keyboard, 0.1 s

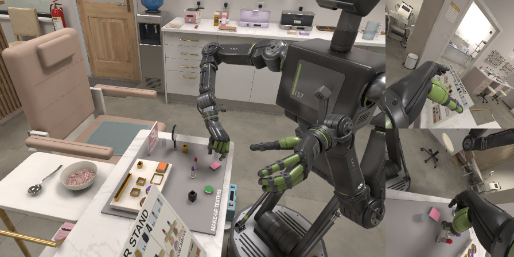R 107 660 796, -21 94 -28, 68 -6 -73, 26, tips 15 19 124, 15 76 125, 6 44 74, -10 40 66, -21 39 60. L 151 358 416, -96 29 2, 7 17 98, 96, tips 15 12 123, 21 -106 124, 4 -106 125, -13 -107 122, -28 -104 102. Base. Camera 738, 1 56 83, 100 -2 0

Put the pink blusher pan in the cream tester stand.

R> d1 f9
